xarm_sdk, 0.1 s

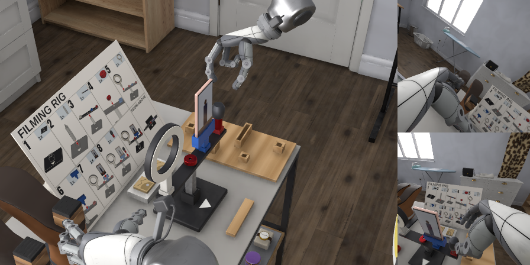R 578 -179 273, 9 51 -85, 99 -16 1, 44, tips 14 21 134, 26 81 135, 7 81 135, -11 43 71. L 617 348 330, 45 -78 -43, -83 -54 12, 104, tips 9 10 133, 25 -112 135, 6 -113 135, -11 -113 131. Base. Camera 249 893 1072, 26 -71 -65, -94 -34 0
right.set_servo_cartesian([577.9, -179.3, 273.5, 179.6, -31.4, 81.2])
right.set_gripper_position(359)
right.move_thumb(13.7, 21.1, 133.9)
right.move_index(25.9, 81.1, 135.0)
right.move_middle(6.5, 81.0, 135.2)
right.move_ring(-10.6, 43.4, 71.0)
left.set_servo_cartesian([617.3, 347.9, 330.3, 163.9, -63.5, -42.4])
left.set_gripper_position(850)
left.move_thumb(8.8, 9.9, 133.1)
left.move_index(24.9, -112.5, 134.8)
left.move_middle(6.5, -112.6, 135.3)
left.move_ring(-11.4, -113.2, 131.3)
base.move(0.0, 0.0, 0.0)

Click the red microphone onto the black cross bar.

right.set_servo_cartesian([577.0, -186.2, 293.3, 179.7, -31.4, 81.3])
right.move_thumb(13.6, 20.7, 133.9)
right.move_index(25.9, 81.7, 135.0)
right.move_middle(6.5, 80.9, 135.2)
right.move_ring(-10.5, 43.4, 71.1)
left.set_servo_cartesian([617.5, 348.1, 330.0, 163.9, -63.5, -42.5])
left.move_middle(6.5, -112.5, 135.3)
base.move(0.0, -0.2, 0.0)
